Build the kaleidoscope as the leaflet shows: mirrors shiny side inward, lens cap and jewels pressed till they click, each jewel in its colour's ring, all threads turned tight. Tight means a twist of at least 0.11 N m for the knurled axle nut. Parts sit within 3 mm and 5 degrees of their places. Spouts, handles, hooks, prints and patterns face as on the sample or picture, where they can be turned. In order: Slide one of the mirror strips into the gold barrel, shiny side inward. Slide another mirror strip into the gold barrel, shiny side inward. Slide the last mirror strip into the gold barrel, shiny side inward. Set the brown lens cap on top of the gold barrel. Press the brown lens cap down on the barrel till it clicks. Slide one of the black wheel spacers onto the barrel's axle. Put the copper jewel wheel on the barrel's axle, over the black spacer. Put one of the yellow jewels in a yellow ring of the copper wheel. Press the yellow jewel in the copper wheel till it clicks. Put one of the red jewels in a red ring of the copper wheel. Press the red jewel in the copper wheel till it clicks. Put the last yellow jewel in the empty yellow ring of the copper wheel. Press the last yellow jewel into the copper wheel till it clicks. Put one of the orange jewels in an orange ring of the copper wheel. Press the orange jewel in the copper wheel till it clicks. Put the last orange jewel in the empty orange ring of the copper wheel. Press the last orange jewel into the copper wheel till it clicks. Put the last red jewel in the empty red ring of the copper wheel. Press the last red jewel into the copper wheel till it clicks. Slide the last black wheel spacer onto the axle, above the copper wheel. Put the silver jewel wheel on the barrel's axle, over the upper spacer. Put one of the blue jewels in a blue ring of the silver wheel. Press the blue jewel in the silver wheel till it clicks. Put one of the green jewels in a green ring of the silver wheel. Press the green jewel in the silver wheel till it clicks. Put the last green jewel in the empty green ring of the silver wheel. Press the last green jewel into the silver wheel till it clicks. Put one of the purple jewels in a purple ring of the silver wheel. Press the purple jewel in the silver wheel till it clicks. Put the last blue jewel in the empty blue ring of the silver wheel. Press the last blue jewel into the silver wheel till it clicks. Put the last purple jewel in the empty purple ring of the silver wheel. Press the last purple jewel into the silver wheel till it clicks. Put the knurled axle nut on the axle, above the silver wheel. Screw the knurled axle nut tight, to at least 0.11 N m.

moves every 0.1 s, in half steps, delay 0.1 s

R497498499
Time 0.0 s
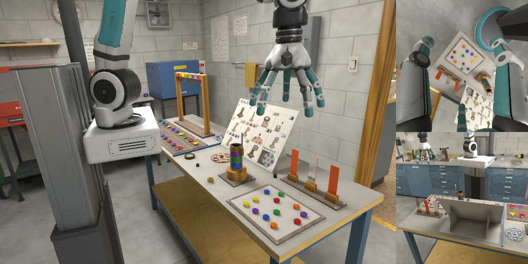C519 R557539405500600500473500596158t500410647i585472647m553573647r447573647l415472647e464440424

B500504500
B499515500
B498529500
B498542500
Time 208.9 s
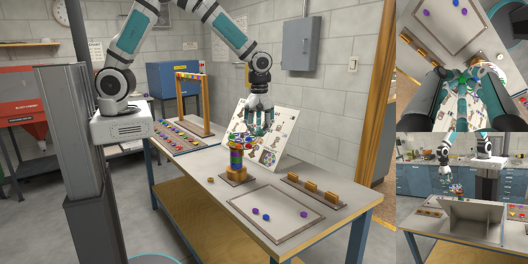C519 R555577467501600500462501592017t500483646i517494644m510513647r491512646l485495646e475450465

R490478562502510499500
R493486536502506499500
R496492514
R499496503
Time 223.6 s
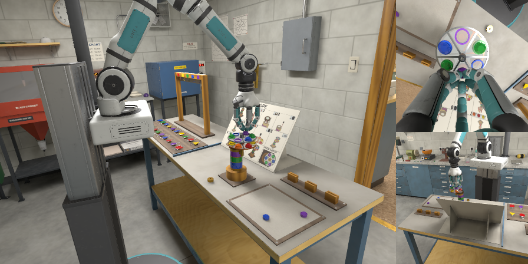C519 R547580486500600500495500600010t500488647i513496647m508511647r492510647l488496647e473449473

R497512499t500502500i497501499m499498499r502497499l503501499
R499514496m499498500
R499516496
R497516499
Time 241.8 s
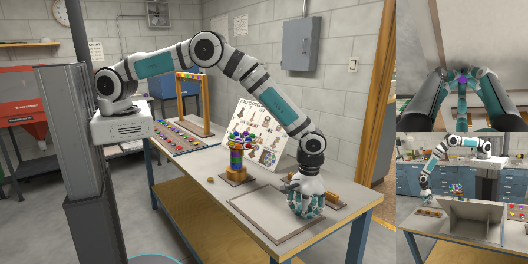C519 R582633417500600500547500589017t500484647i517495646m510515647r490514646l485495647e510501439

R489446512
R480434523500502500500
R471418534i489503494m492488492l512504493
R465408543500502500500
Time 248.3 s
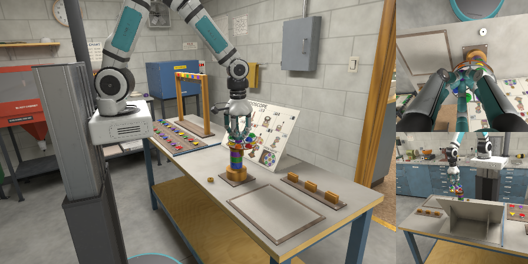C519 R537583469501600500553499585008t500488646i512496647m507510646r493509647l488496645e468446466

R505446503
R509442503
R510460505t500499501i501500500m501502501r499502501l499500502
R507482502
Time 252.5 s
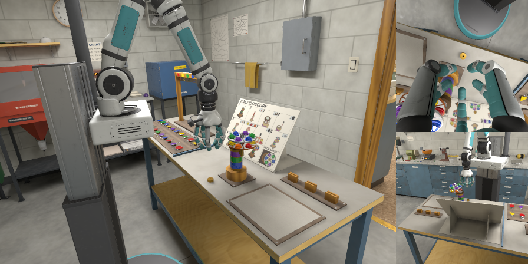C519 R509598480500600500513500599046t500469647i530490647m518525646r481525647l471490646e464444472

R497594499500482500500
R497570499502488499500
R497544499501496497500
R499518498499500498500
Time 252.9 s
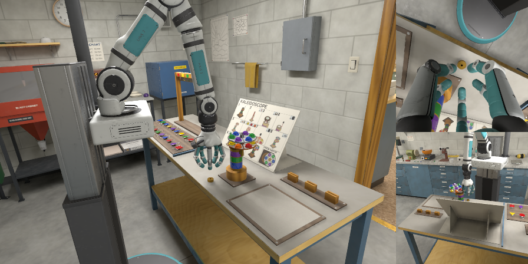C519 R508618481499600500500500600046t500469647i530490647m518525646r481525647l471490646e483456475

R499504498
hold
hold
R499512498t500502500i498501500m499499500r502498500l501500500
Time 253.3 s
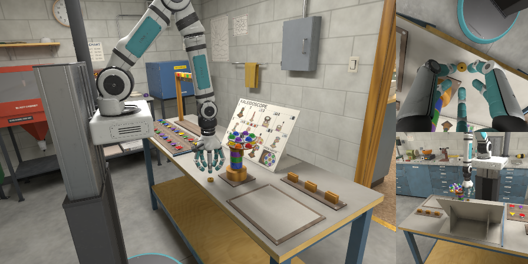C519 R508620481500600500500500600046t500469647i530490647m518525646r481525647l471490646e486458476

R499530498500502500500i498501499r502498499
R499550498t500505498i493502497m496495498r505494497l506502498
R500558500500502500500t500502500i498501500m499498500r501498500l502501500
R500550500t500502499i498501499m499498499r501498499l502501499
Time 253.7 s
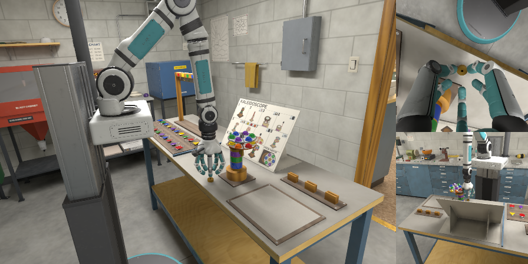C519 R508626481500600500501500600041t500471646i527491646m517524646r484523646l472491646e491463477

R497532499t500504499i495502498m497496498r503495498l505502498
R497514497t500501501i499500501m499499501r501499501l501500501
R497504497501498497500t500503501i499500501m499499501r501499501l502501501
Rt500502501i499500502m499499502r501499502l501500502
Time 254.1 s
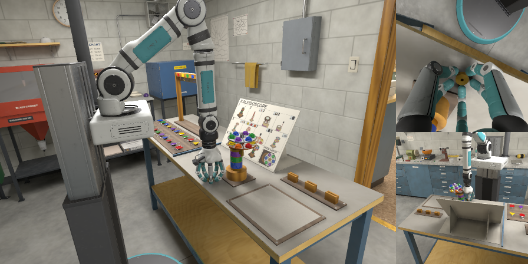C519 R508634481499600500501500600033t500475645i523493645m515520645r486519645l476492645e497471478

R499498498500498500500t500505500i497501501m498497501r502497501l504501501
Rt500505500i496501500m498497500r503497500l504501500
Rt500505500i495501500m497496500r503496500l505502500
Rt500505500i495502500m497496500r503496500l506502500
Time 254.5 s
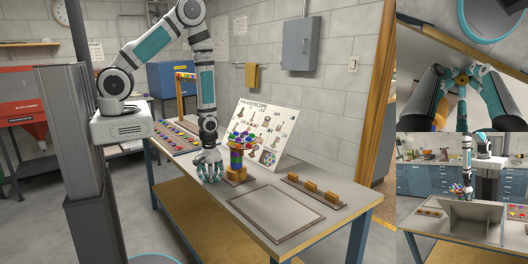C519 R508634481500600500500500600028t500479647i522493647m513519647r487518647l478493647e497471478

Rt500499500i496502500m500499500r503496500
R497498499t500501499i499501499m499498499r501498499l502501499
R497488499t500505497i494502496m496494496r504495496l506502496
R498472501500498500500t500509496i490503494m493490494r506491494l510503494
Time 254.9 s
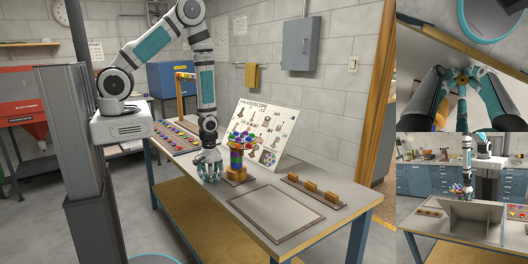C519 R508634481500600500500500600025t500480647i520494647m513518647r489516648l482494648e497470478

R499452498500492500500t500510495i487504493m491488493r508489493l512504493
R499436498500482500500t500509496
R499418498500470500500m492489494
R499406498500460500500
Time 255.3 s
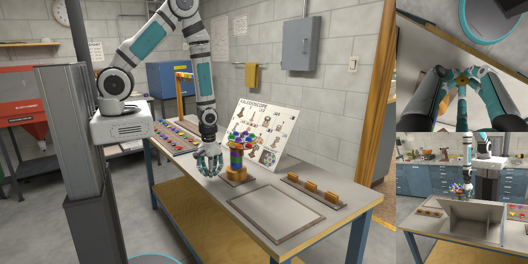C519 R508625481500600500493500600022t500482646i519494646m512516647r489515646l483494646e490462477

R499400498501454502500
R499398498501452502500
R508400499500452500500
R516402499500450500500
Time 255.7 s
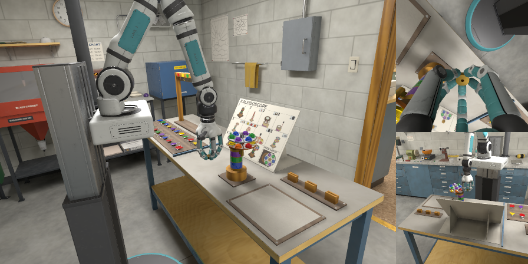C519 R508604481500600500461500592022t500482646i519494646m512516647r489515646l483494646e470447473

R531406499500448500500
R543410497501446502500
R556418497501446502500
R568426497500446500500
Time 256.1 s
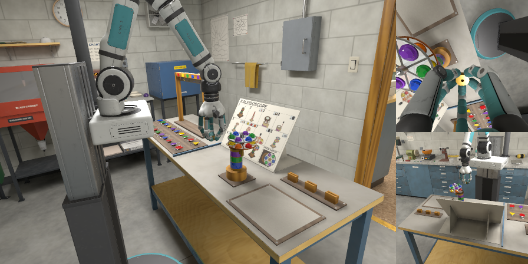C519 R514584481500600500429500571022t500482646i519494646m512516647r489515646l483494646e454440469

R577438498500448500500i488503494m492489493l510505494
R581450497500452500500
R571470498500458500500
R556488497500464500500
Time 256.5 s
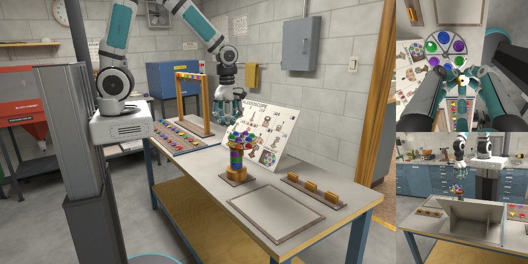C519 R533569481500600500406500535022t500482646i519494646m512516647r490515646l483494646e457441469

R533508498500472500500
R512518498501482497500
R501514497501490497500
hold
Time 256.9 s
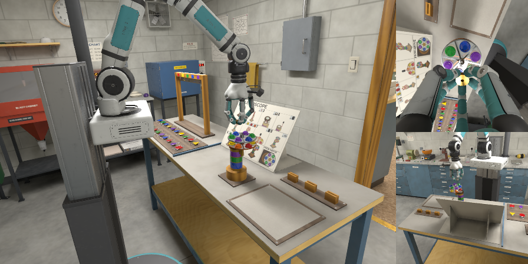C519 R539571481500600500402500518022t500482646i519494646m512516647r490515646l483494646e462443469

hold
hold
R506506494
R513516488
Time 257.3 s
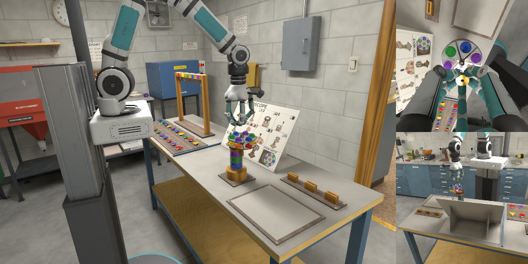C519 R539572481500600500401500517022t500482646i519494646m512516647r490515646l483494646e462443469

R512526486
R508530487
R504524492
R501518496
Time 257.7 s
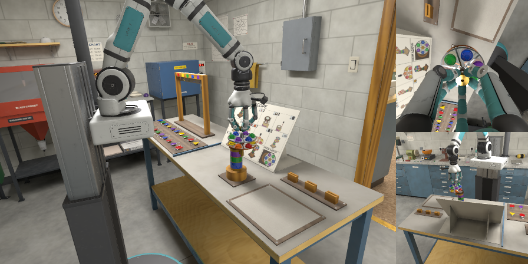C519 R542578478500600500401500517022t500482646i519494646m512516647r490515646l483494646e467445469

R497512499
R497508499
R497504499500504500500
R497502499500512500500
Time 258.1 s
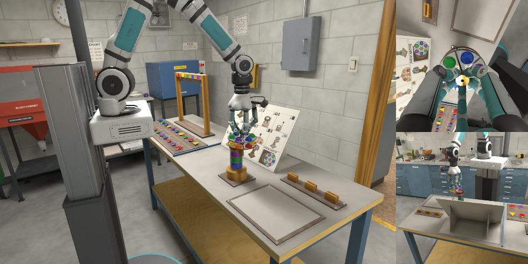C519 R542580478500600500402500517022t500482646i518494646m512516647r490515646l483494646e469446469

R497502499500532500500
R499502498500552500500
R499502498500576500500
R497502499500596500500
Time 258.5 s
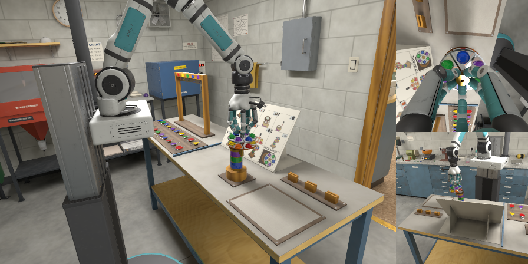C519 R542580478500600500410500544022t500482646i518493646m512516647r490515646l483495646e469447469

R497502497500604500500
R497502497500606500500
R497502497500608500500m491490493l510503495
R497502497500608500500
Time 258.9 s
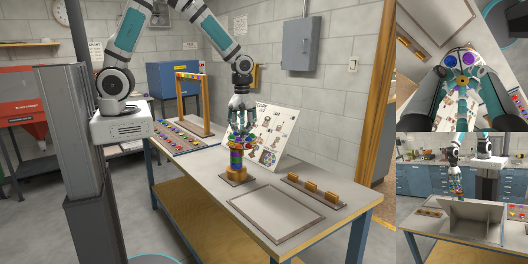C519 R542580478500600500466500594022t500482646i518493646m512516646r490515646l483494646e469447469

R497502497500606500500
R497502497500606500500
R495502497500606500500
R495502497500606500500
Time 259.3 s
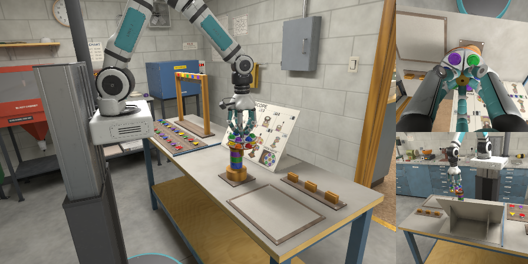C519 R542580478500600500551500586022t500482646i518494646m512516646r490515646l483494646e469446469

R496502499502606499500
R496502499502606499500
R496502499500608500500
R496502499500608500500
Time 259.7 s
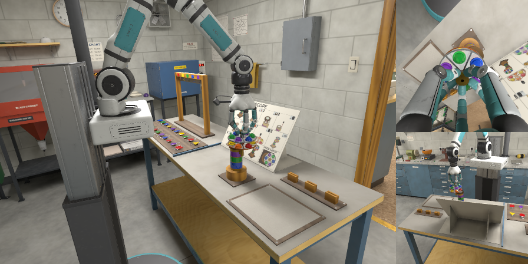C519 R542580478500600500594500535022t500482646i518494646m512516646r490515646l483494646e469446469

R496502499500606500500
R496502499500606500500
R496502499500606500500
R496502499500606500500
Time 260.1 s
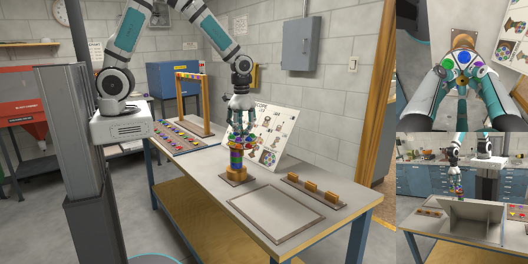C519 R542580478500600500591500459022t500482646i518494646m512516646r490515646l483494646e469446469

R496502501502606499500
R496502501502606499500
R498502501500608500500
R498502501500608500500
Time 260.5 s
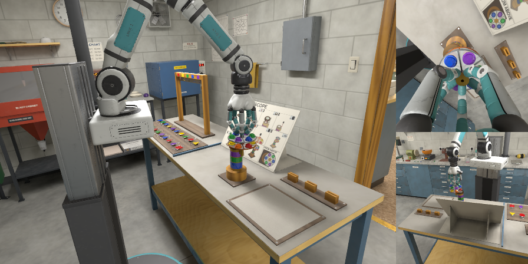C519 R542580478500600500536500407022t500482646i518494646m512516646r490515646l483494646e469446469

R498502501500606500500
R498502501500606500500
R498502501500606500500
R498502501500604500500t501509495m493489494r506489493l510504495
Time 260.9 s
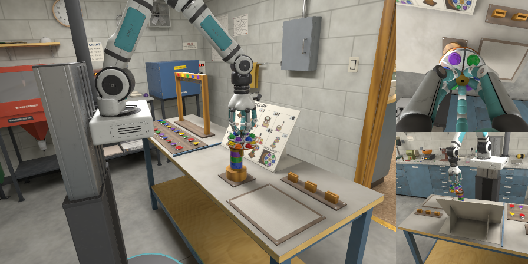C519 R542580478500600500451500413022t500482646i518494646m512517646r490515646l483494646e469446470

R497502499500586500500
R497502499500562500500
R497502499500534500500
hold
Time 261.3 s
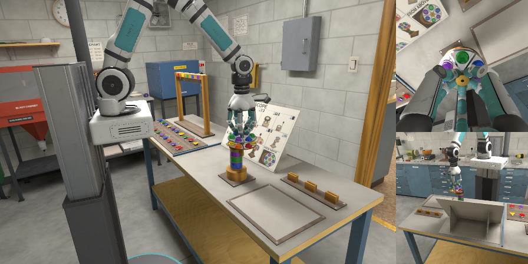C519 R542580478500600500417500445022t500482646i518494646m512516646r489515646l483494646e469447470

hold
Rt501507497i491503496m494492496r505492496l507503497
R497502499500498500500t500502499i497501499m498497499r502497499l502501499
R497502499500494500500t500499500i501500500m500501500r499500500l499500500
R497502499500492500500
